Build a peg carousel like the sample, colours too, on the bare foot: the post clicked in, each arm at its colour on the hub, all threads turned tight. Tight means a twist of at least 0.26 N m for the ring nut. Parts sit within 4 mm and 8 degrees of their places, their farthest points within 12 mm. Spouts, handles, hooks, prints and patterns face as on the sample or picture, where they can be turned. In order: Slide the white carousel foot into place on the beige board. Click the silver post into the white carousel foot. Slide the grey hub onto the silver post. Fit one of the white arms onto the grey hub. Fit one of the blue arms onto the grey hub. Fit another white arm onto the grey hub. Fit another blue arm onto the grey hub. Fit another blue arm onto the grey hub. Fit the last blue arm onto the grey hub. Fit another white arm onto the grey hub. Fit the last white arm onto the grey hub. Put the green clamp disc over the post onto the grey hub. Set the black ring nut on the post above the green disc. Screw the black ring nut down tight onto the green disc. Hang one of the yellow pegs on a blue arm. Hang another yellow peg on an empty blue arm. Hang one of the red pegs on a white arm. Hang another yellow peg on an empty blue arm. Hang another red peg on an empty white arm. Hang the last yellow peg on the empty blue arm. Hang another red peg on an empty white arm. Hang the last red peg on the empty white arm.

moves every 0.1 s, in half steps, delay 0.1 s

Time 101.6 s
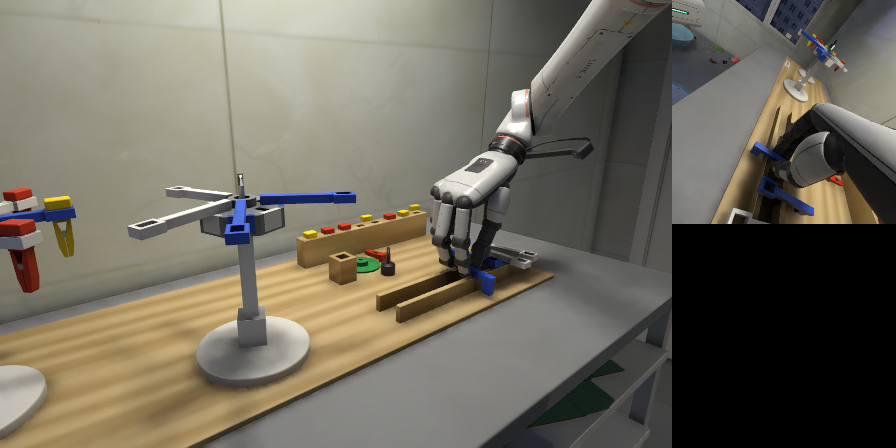C517 R553567423493600496412492453009t522553677i533584679m510584679r486557593l470555584e589455355

Rt501515495m499489496r500500496l501501496
Rt501513496m499490496r500500496l501501496
Rt501511496i499490496m499491496r500500496
Rt501509497i499490497m498492497r500501496l500501497
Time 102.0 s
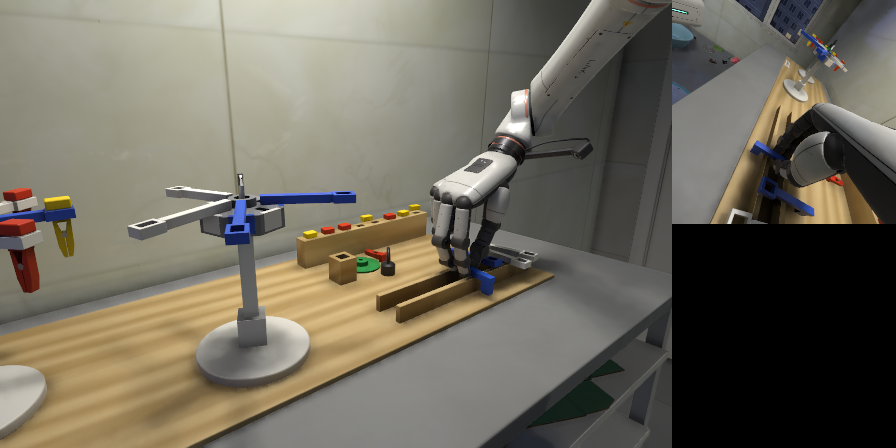C517 R552567423493600496412492453006t522556676i534583679m510583679r486557588l470557579e589455355

Rt500506498i499493498m499495498
Rt500502499i500498499m500498499r500500501l500500501
Rt500499500i500501500m500501500
Ri500501500m500501500
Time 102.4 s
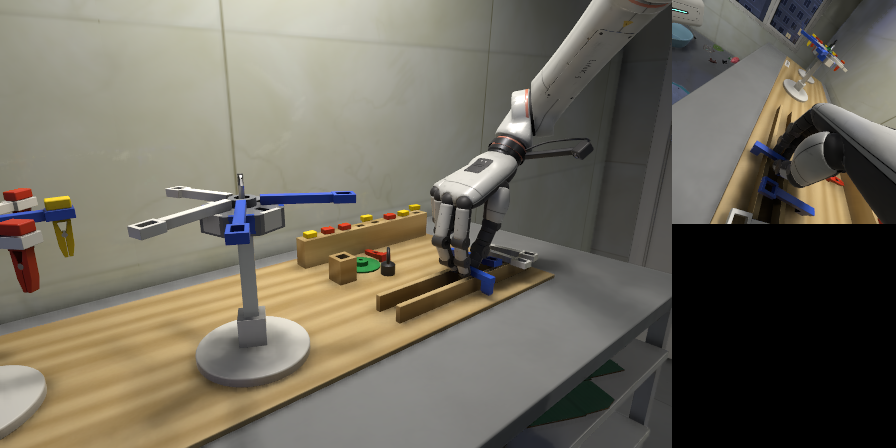C517 R553567423493600496412492453008t522555676i534584679m510584679r486557586l470557578e589455355

Rt500498500i500501500m500501500r500500501
Rt500498500i500502500m500502500
Rt500494500i500505499m500505499r500500501l501499501
Rt500492500i500505499m499506499r500500503l500500502
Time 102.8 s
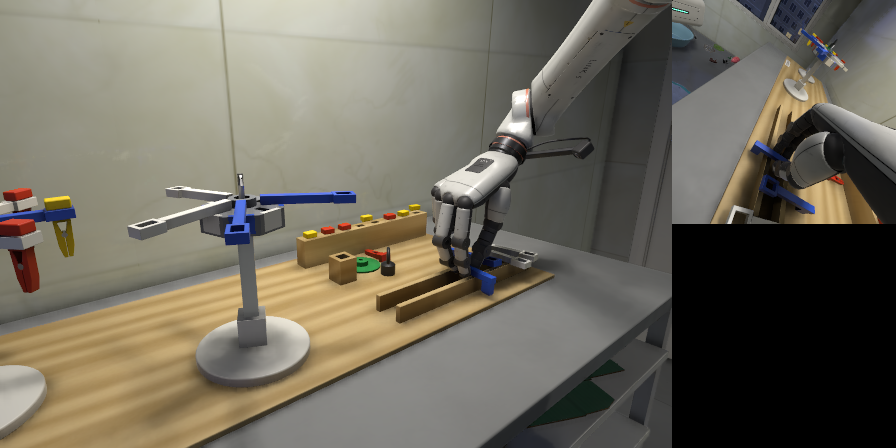C517 R553567423493600497412492453013t522552676i534587679m510586679r486557588l470557579e589455355

Ri500504499m499504499l500500502
Ri500500499m499502500r499500503l500500502
R499494498i500499500m499501500r499500503l500500502
R498476499r500500503l500500502
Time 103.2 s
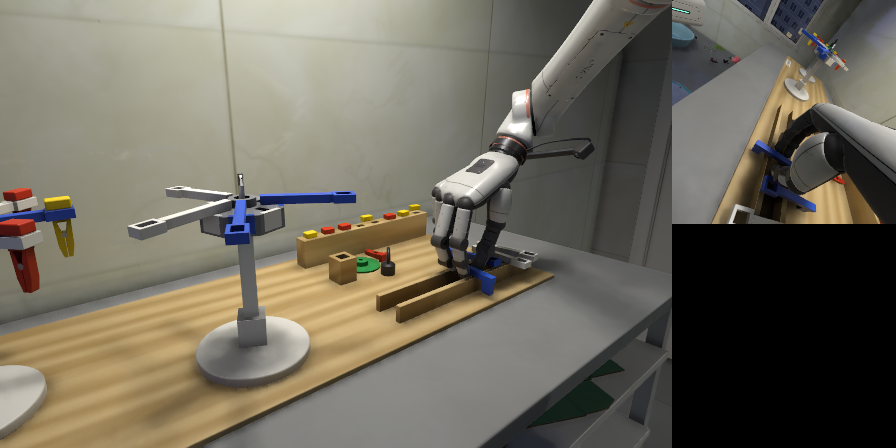C517 R553567423494600496412493453024t522545676i533590678m510590677r486557591l470557581e589455355

R498454499500500500500i500499500m499501500r500500502l500500502
R501438498498500499500i500499500
R499440496494500498500m500498500l501499501
R495450496489500495500l501499501
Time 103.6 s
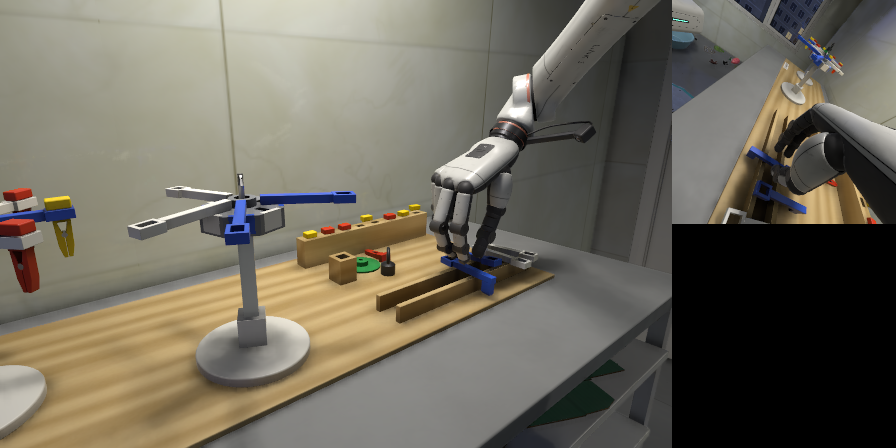C517 R553557423494600496412493453023t522545676i533589678m509591678r486557593l469556583e589451352

R491468495488500492500
R493494496489500495500
R497514495492500498500
R499524496
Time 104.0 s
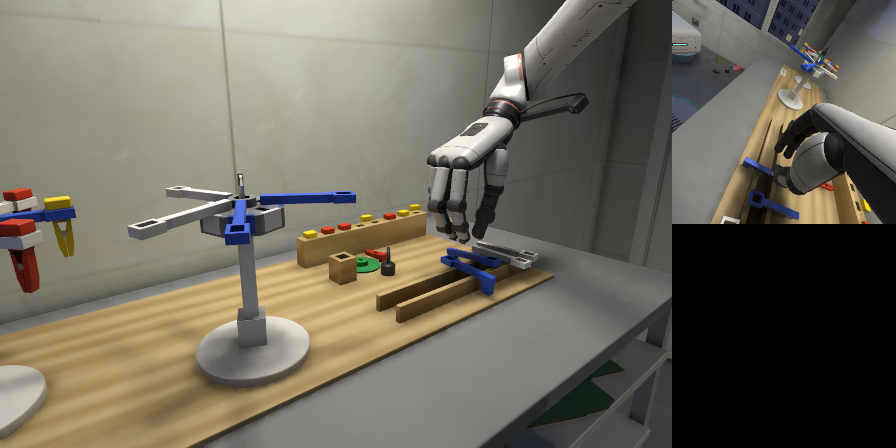C517 R552552422498599488412493454022t522545676i533589678m509589678r486557594l470556584e588454354

R499522498
R501512498
hold
hold
